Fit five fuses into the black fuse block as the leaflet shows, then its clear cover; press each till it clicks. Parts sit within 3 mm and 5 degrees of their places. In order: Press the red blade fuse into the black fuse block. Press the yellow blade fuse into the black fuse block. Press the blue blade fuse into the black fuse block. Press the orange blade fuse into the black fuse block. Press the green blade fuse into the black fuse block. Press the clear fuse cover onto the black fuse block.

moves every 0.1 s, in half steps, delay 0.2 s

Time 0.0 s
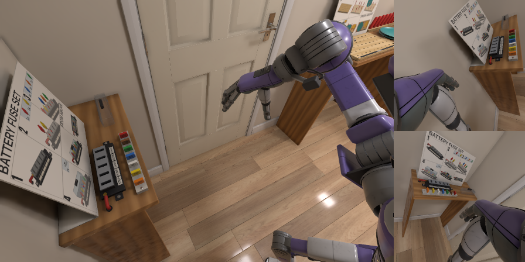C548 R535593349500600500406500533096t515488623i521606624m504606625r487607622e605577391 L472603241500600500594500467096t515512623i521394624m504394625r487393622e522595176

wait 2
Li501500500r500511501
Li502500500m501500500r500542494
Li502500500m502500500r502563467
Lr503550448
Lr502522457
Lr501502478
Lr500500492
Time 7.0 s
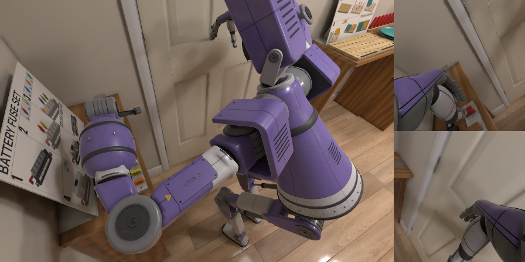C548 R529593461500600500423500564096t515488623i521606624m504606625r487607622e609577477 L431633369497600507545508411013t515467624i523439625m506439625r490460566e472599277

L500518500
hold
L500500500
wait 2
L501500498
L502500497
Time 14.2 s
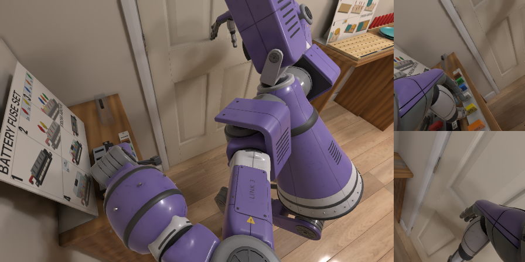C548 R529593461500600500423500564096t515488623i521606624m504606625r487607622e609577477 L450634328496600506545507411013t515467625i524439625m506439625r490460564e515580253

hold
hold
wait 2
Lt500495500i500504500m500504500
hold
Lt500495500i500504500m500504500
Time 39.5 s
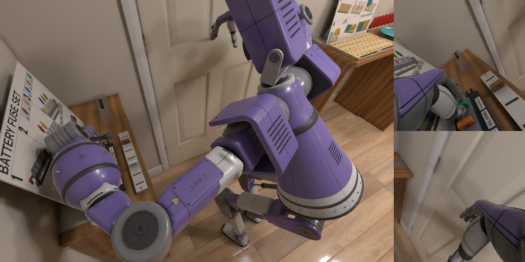C548 R529593461500600500423500564096t515488623i521606624m504606625r487607622e609577477 L415636350497600507546508412003t514462624i524444625m505444625r489457556e477596272

L500478500t500501500i500498500m500498500
L498456503t500502500i500498500m500498500
L493446528497500501500t500502500i500498500
L485450561495500504500i500498500r500501504e450540556
L476472588494500506500t501502500m501499500r501502506e438544582
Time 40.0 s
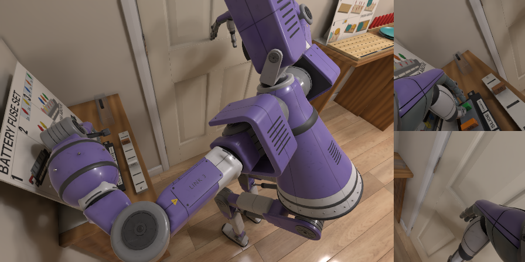C548 R529593461500600500423500564096t515488623i521606624m504606625r487607622e609577477 L415632350498600507546507411009t514465624i524441626m505441625r489457556e477596273

L473488605492500505500r501503507e435542601
L470498613491500507500r500501505e439532610
L471500615493500508500r500500504e449520614
L472500614493500508500e460508611
L471502611493500508500
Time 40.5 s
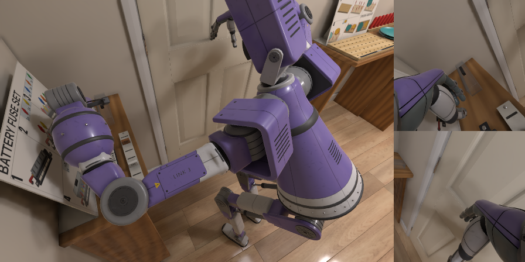C548 R529593461500600500423500564096t515488623i521606624m504606625r487607622e609577477 L409625372494600501546504411013t515467624i524439626m506439625r490460563e462606295

L472502606493500508500r500500501
L473502600493500508500
L480500577496500507500
L487502553497500505500
L493502524
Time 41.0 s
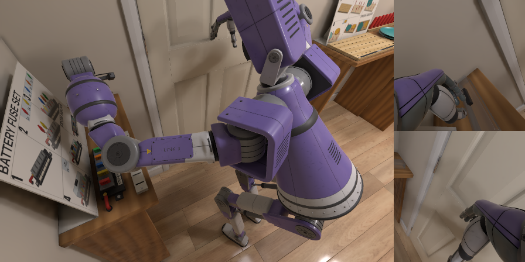C548 R529593461500600500423500564096t515488623i521606624m504606625r487607622e609577477 L401625400489599495545500411013t515467624i524439626m506439625r490460566e454606325

hold
hold
hold
hold
hold
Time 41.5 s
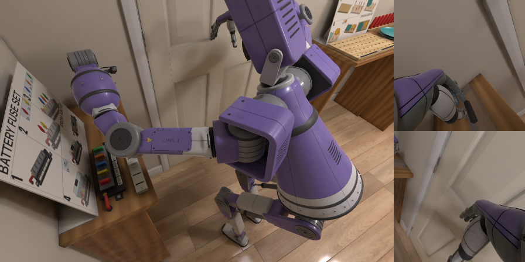C548 R529593461500600500423500564096t515488623i521606624m504606625r487607622e609577477 L400625407487599493545500411013t515467624i524439626m506439625r490460566e454605332

L499502497
hold
L498500499
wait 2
Li500499500
Lt500505501i500493501m500503498
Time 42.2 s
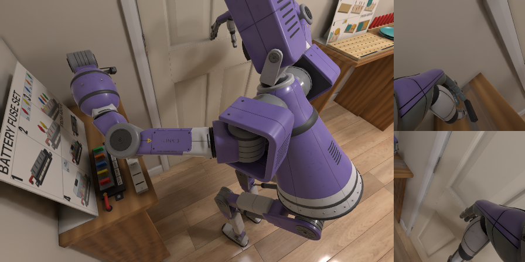C548 R529593461500600500423500564096t515488623i521606624m504606625r487607622e609577477 L399625407487599493545500411013t515467624i524439626m506439625r490460566e454605332

Lt499518503i498479503m499513485
Lt500533502i496466501m499519466
Lt500537498i493465497m500513457
Lt500527496i494477495m501503468
Lt500514497i495490497m501498484
hold
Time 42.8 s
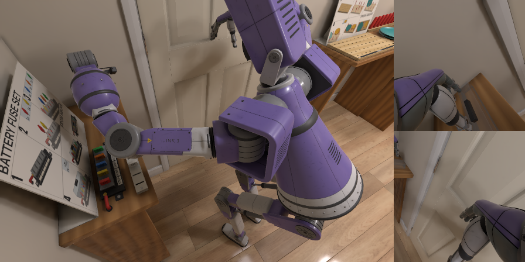C548 R529593461500600500423500564096t515488623i521606624m504606625r487607622e609577477 L399625407487599493545500411052t515498626i520405627m505459590r490460566e454605332

hold
L500506500t500494501i499502501
L500514500t500488501i500508501
L500516500t500485501i500511501
L500514500t500487500i500511500
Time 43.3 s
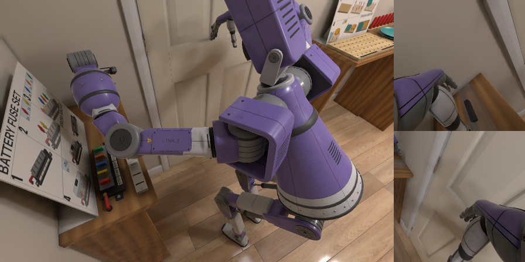C548 R529593461500600500423500564096t515488623i521606624m504606625r487607622e609577477 L399625407487599493545500411070t515510623i515395624m506457575r490460566e454605332

L500516500t500495500
L501516498t500495500i500507499
L500516500t500492500i500503500m500500499r500500499
L500516500t500497500i500502500m500500499r500501500
L500516500t500499500i500504500r500501500
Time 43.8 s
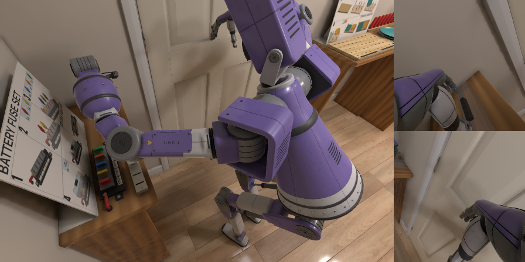C548 R529593461500600500423500564096t515488623i521606624m504606625r487607622e609577477 L400630407487599493545500411045t515494624i515411625m506457575r490460566e454607331

L500514500t500502500i500502500m500500501r500500501
L500508500
hold
hold
hold
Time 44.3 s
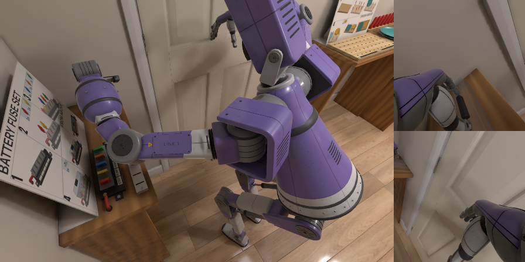C548 R529593461500600500423500564096t515488623i521606624m504606625r487607622e609577477 L399633407487599493545500411040t515491624i515415625m506457575r490460567e455609330

hold
Lt500496500i500505500
hold
Lt500496500i500505500
Lt500496500i500505500
Li500505500
Lt500496500i500505500
Lt500499500i500501500
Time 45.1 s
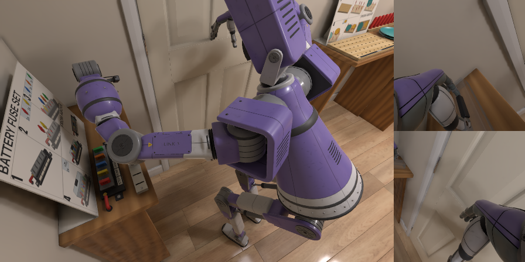C548 R529593461500600500423500564096t515488623i521606624m504606625r487607622e609577477 L399633407487599493545500411033t515487624i515421625m506457575r490460567e455609330

Lt500495499i500505499m500500498r500500498
Lt501490499i501510499m500500497r500500497
Lt501487498i501513498m500500497r500500497
L501488498m500500497r500500497
L501470498t501486498i501514498m500500497r500500497
L505446487m500500497r500500497
L513430470m500500497r500500497
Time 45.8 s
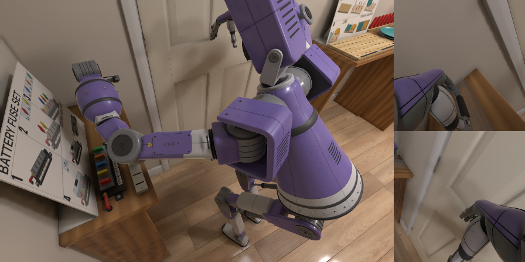C548 R529593461500600500423500564096t515488623i521606624m504606625r487607622e609577477 L399632407487599493545500411029t515485624i515424625m506456571r490460563e454609330

L518430446e499474455
L527448423m500500497r500499497e503484428
L532472407e509494410
L535490402m500500497r500499498
L534498399
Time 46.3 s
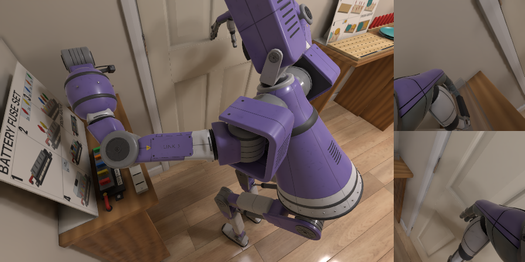C548 R529593461500600500423500564096t515488623i521606624m504606625r487607622e609577477 L403617396486599494545501411029t515485624i515425625m506456567r490460559e454603321

L535502398t500486498m500499498r500499499
L535502398
L537502399
L536504396
L536508396
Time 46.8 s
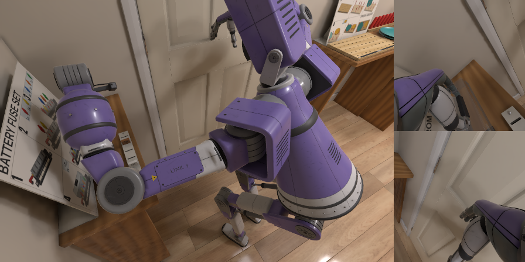C548 R529593461500600500423500564096t515488623i521606624m504606625r487607622e609577477 L412616370486599494545501411030t515484624i515425625m506456563r490458556e461603295

L536510400
L534508408
L528508426
L518506446e552468463
L509504468
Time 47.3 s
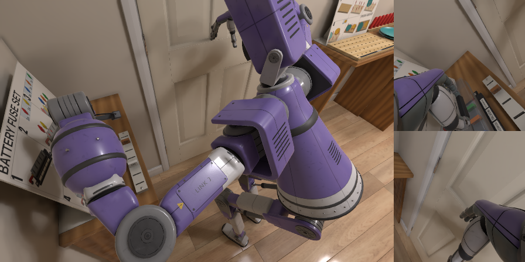C548 R529593461500600500423500564096t515488623i521606624m504606625r487607622e609577477 L421618344486599493545500411030t515484624i515425625m506455563r490458556e481591269

L504502486
hold
hold
hold
hold
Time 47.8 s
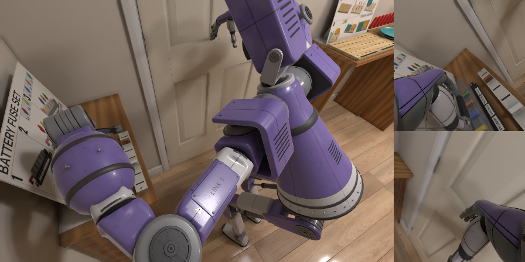C548 R529593461500600500423500564096t515488623i521606624m504606625r487607622e609577477 L424619336487599494545500411030t515484624i515425625m506455563r490458556e489587264

L493502496499502502500
L487508495497502505500
L493514500495500509500
L503518507493500508500
L507518509493500508500
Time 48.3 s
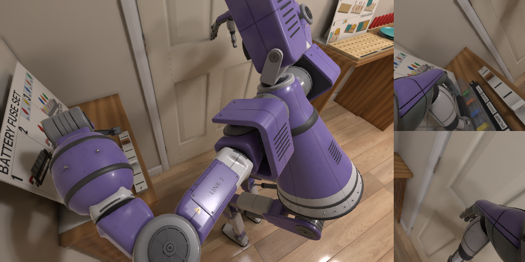C548 R529593461500600500423500564096t515488623i521606624m504606625r487607622e609577477 L422620335484598492545500411030t514484624i515425625m506455563r490458556e488587264

L507518509495500509500
L505516508497500505500
L503514502
L499508495
L497504489
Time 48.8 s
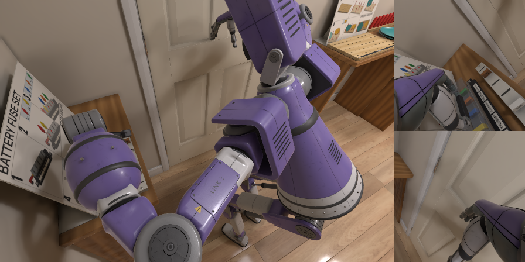C548 R529593461500600500423500564096t515488623i521606624m504606625r487607622e609577477 L424625337479597488545498411030t514484624i515425626m506455563r490458556e489586263

L495502488502500497500
L494502490506500494500
L493504491507500492500
L495506492508500491500
L497508498505500491500
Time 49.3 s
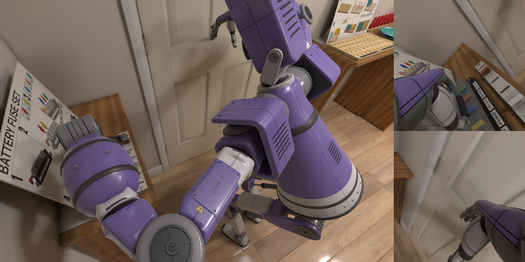C548 R529593461500600500423500564096t515488623i521606624m504606625r487607622e609577477 L423626335481598490545500410030t515484624i514424626m506455563r490458556e490586263

L497510501503500495500
hold
hold
hold
hold
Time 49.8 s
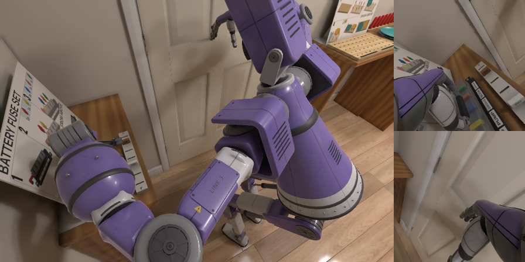C548 R529593461500600500423500564096t515488623i521606624m504606625r487607622e609577477 L422628334486599494545501410030t515484624i514425626m506455563r490458556e490586263

L502500501
L502498501
hold
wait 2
L500506500t500481497i503520495r500499500
L499514502t500478496i503522494
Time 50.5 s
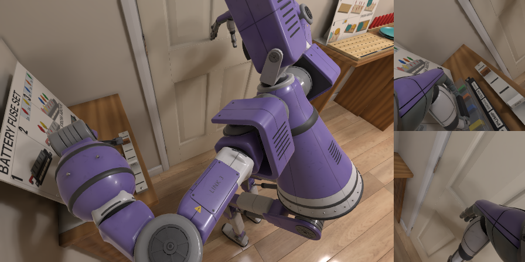C548 R529593461500600500423500564096t515488623i521606624m504606625r487607622e609577477 L422628335486599494545501410030t515484624i514425626m506455563r490458556e490586263

L500518500t501477496i503523494
L502518501
L503518499
L501522498
L501522498
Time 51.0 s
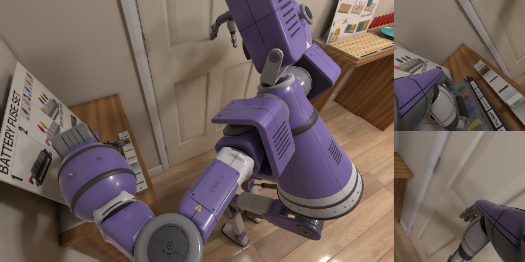C548 R529593461500600500423500564096t515488623i521606624m504606625r487607622e609577477 L422630335486599494545501411029t513484624i514426625m506455563r490457556e490586263

L501522498
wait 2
L499512497t502488498i502512498
L499504497t500501500i500501500
L500502500i500499500
L500500500t500502500i500499500
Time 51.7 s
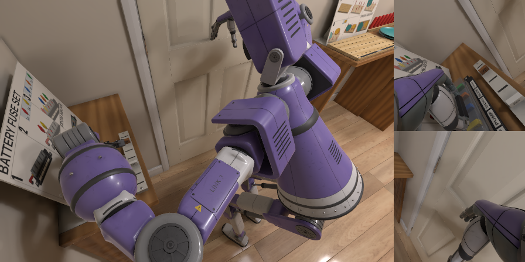C548 R529593461500600500423500564096t515488623i521606624m504606625r487607622e609577477 L422630335486599494545500411030t513484624i514424625m506455563r490457556e490586263

Lt500502500i500499500
L500496500t500503500i500498500
L500478500t501508500i501491500m500501504r500502504
L504456498i501490500m500500506r500502506
L521438492i501493500m500500506r500502507
L542428483t501502500m500500506r500501505e530488485
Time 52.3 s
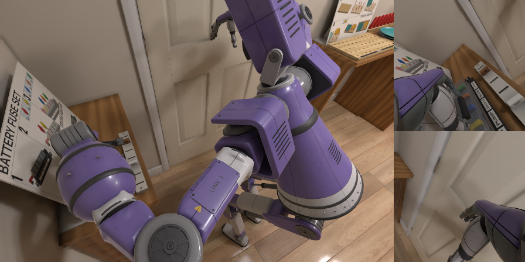C548 R529593461500600500423500564096t515488623i521606624m504606625r487607622e609577477 L422627335486599494545501411040t514491624i514417625m506456565r490458558e490586263

L563436477m500501505r500501503e549484476
L572446473r500500502
L560462477m500500502
L539476486
L517488494
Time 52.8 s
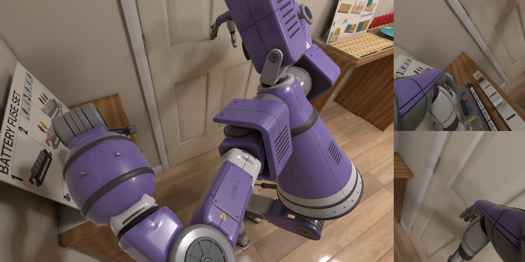C548 R529593461500600500423500564096t515488623i521606624m504606625r487607622e609577477 L436611329486599494545501411045t515495624i515412625m506457573r490460565e499582258

L505498499
hold
hold
hold
L500500500
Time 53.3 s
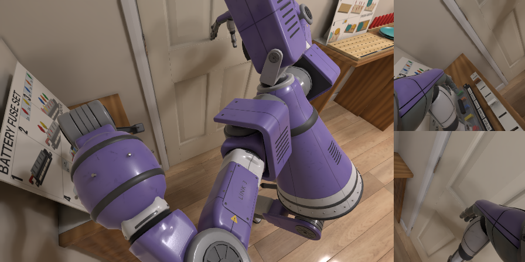C548 R529593461500600500423500564096t515488623i521606624m504606625r487607622e609577477 L440609328486599494545501411045t515495624i515412625m506456574r490460566e504581257

hold
hold
hold
hold
hold
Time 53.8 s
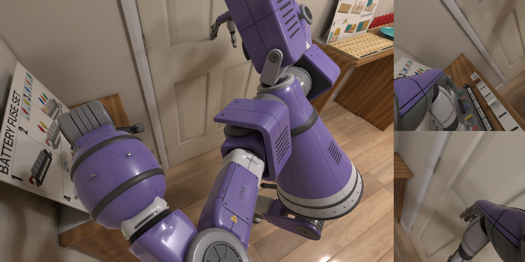C548 R529593461500600500423500564096t515488623i521606624m504606625r487607622e609577477 L440609328486599494545501410045t515495624i515412625m506456574r490460566e504581257

done
